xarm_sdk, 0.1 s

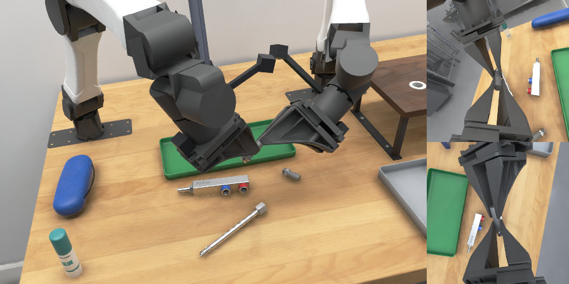R 399 12 146, -3 44 -90, 92 35 14, 12. L 388 37 150, 39 -81 -43, -79 -6 -60, 12. Camera 910 -123 565, -79 11 -61, 19 98 -7
right.set_servo_cartesian([398.9, 12.1, 146.1, 170.9, -24.5, 114.7])
right.set_gripper_position(134)
left.set_servo_cartesian([388.3, 37.2, 150.1, -125.6, -42.0, -128.7])
left.set_gripper_position(133)

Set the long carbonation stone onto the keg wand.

right.set_servo_cartesian([398.8, 12.1, 146.5, 170.9, -24.7, 114.7])
right.set_gripper_position(316)
left.set_servo_cartesian([388.4, 37.2, 150.1, -125.6, -42.1, -128.7])
left.set_gripper_position(77)
